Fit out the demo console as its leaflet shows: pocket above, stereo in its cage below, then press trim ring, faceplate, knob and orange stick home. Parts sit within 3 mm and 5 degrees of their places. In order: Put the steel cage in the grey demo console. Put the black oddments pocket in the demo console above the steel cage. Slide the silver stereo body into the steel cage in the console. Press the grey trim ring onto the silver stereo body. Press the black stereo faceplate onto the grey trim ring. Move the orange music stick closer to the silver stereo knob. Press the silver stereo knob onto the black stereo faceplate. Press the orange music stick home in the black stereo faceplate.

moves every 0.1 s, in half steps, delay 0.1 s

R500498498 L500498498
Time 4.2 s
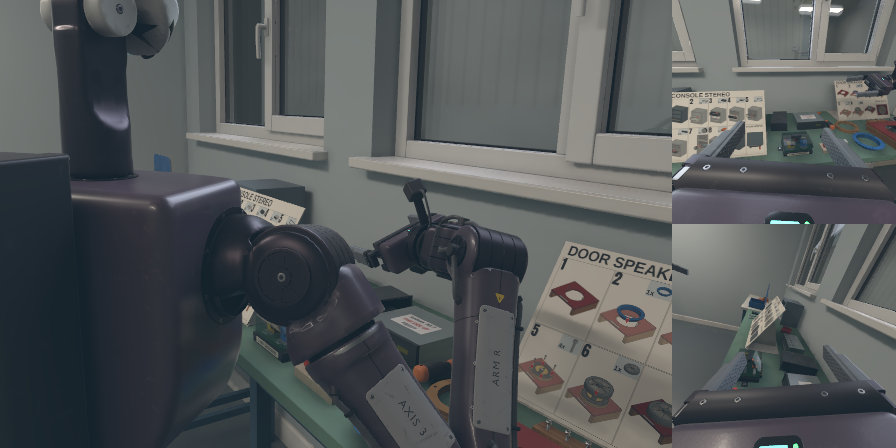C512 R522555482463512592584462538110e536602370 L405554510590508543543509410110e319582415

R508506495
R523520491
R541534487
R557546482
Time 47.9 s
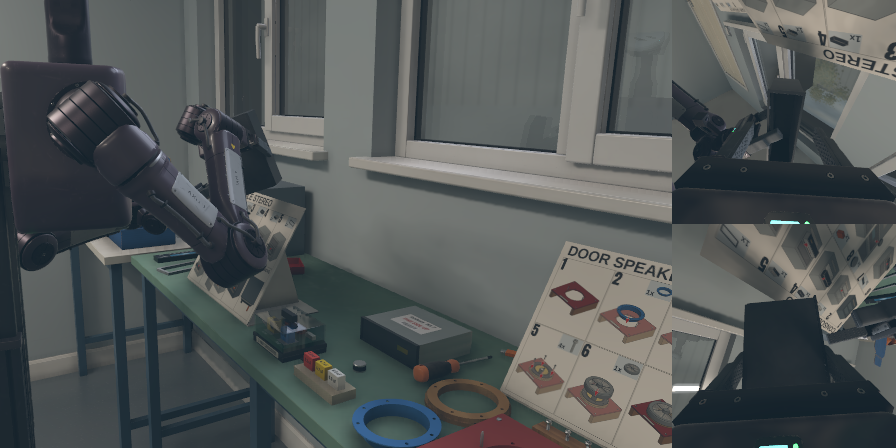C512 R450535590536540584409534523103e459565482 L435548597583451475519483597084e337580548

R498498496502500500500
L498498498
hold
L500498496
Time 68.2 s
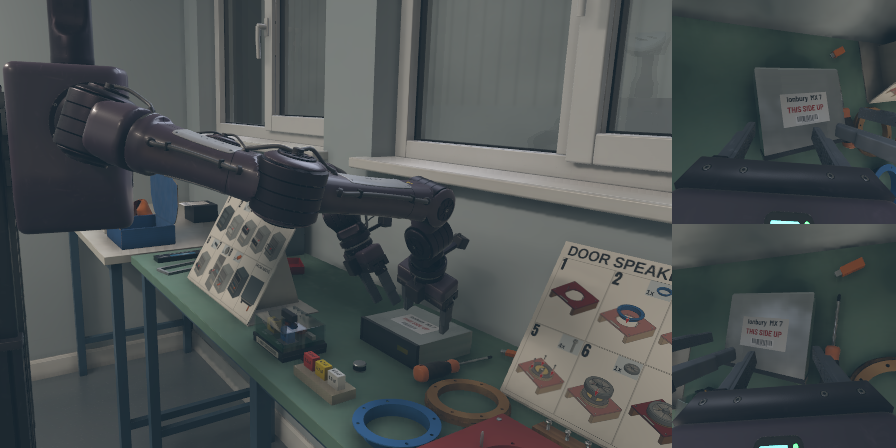C512 R549608517510587548569529433080e484530439 L533608542547588491534472410080e432533580

R498534504 L500532500
R494530502 L496530500
R494528502 L496528502
R494520504 L498518496
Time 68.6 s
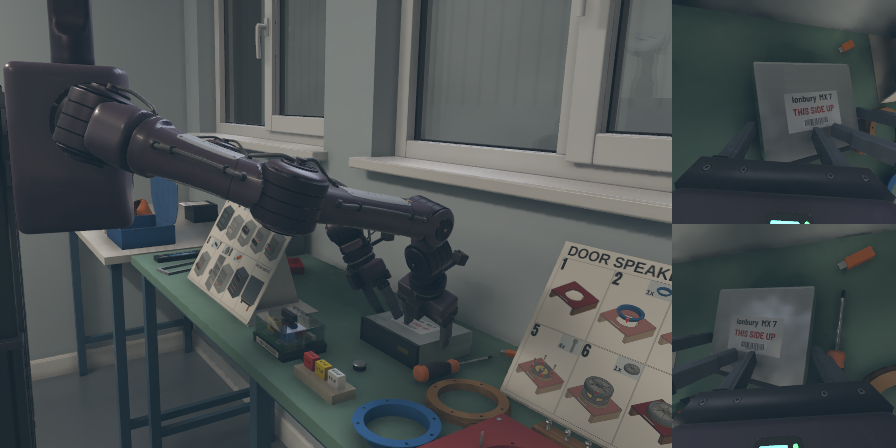C512 R549616518511587548569528433080e484533441 L533615542547588491534472410080e432536577

R493506510 L501506492
R487500515502498500500 L503498484496502498500
R481498521504494502500 L505494478494504496500
R476498530506492504500 L508492468492506493500
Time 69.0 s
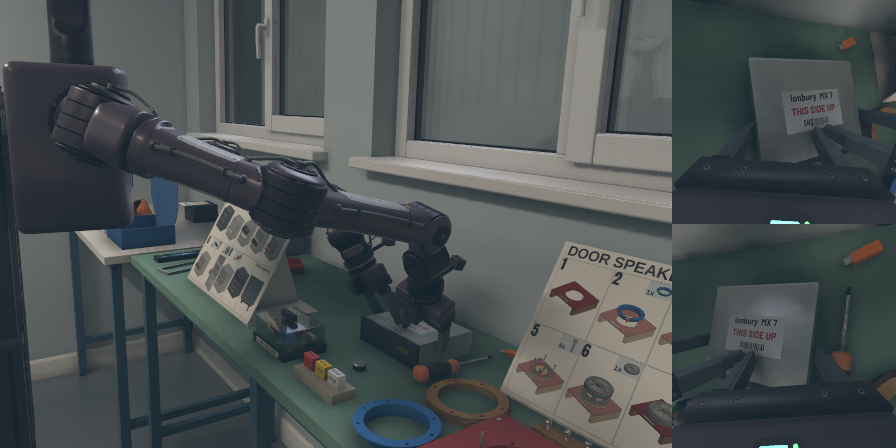C512 R548616519510587549569529434083e484534442 L534616540548587490533471410084e433536575

R471498540508488507500 L511488459490508493500
R467498546510488507500 L513488453488510493500
R465498550512486505500 L513486449489512491500
R465496550 L514484447
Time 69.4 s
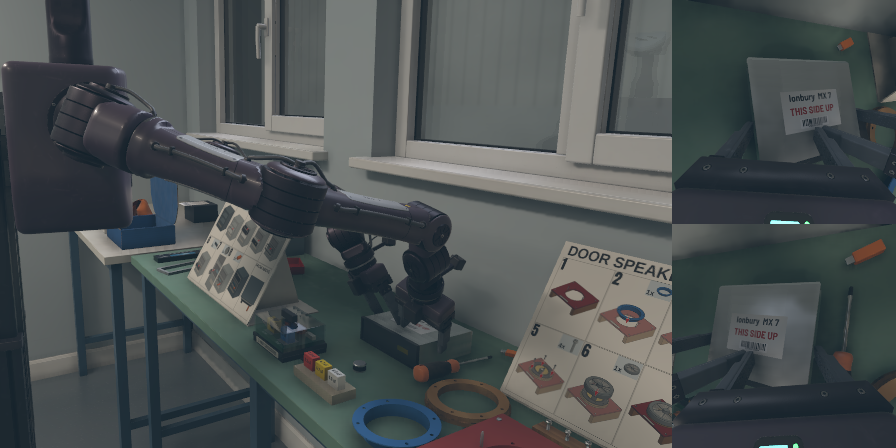C512 R548616519510587549569529434085e484534442 L534616540548587490533471410086e433536575

R465492550512486507505 L514480447487512491504
R465482550 L514472447487512491500
R465472550 L511462449
R463464550 L511454449
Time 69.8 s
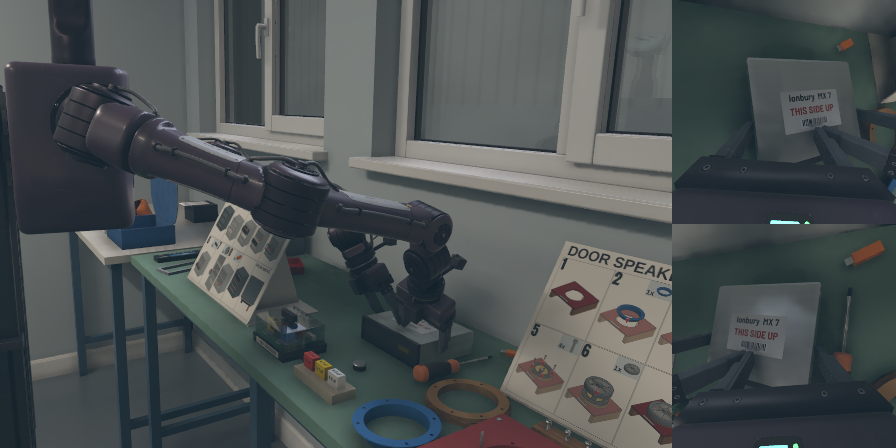C512 R549615520510587548569529434086e484533441 L535615540548587490533471410086e433535576

R463466550 L509454449
R463474550 L509464449
hold
hold
